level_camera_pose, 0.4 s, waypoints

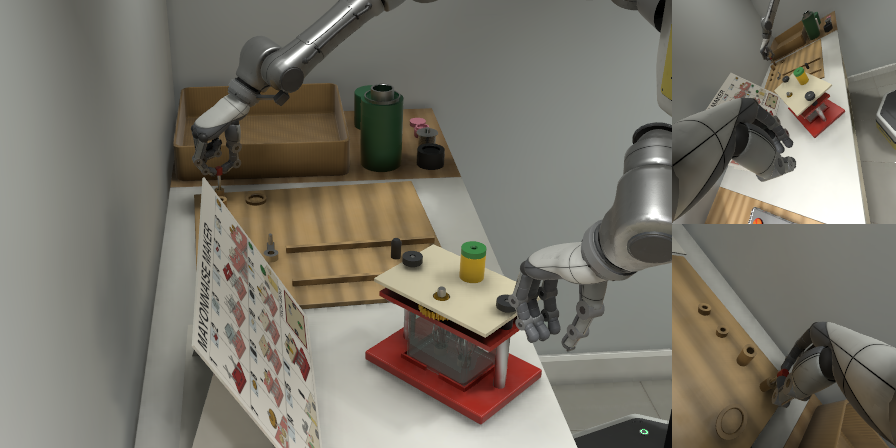R -225 849 1721, -2 100 0, -88 -2 -47, 0, tips 18 39 122, 19 63 123, 7 47 71, -11 44 63. L 261 677 954, 0 100 0, 60 0 -80, 14, tips 16 -35 134, 25 -66 135, 6 -66 135, -11 -66 131. Base. Camera 925, 0 49 87, 100 0 0
R444712680498600500412498453000t500500500i500500500m500500500r500500500 L565669488500600500560500420014t500500500i500500500m500500500r500500500 B500500500

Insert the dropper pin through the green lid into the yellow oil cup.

R447696676498600500412498452000t501512496i502488494m500501497r500502497 L565669489500600500560500420014
